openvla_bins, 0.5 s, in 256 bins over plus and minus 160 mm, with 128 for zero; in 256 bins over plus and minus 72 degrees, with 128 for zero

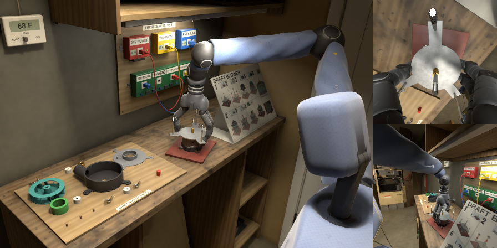R 23 38 1294, -7 90 43, 96 18 -22, 96, tips 0 -60 177, 15 58 178, -15 58 178. Base. Camera 654, 4 -91 -42

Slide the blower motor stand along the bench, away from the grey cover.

148 135 113 128 128 128 138 128 115 130 128 137 130 128 137 130 128 128 128
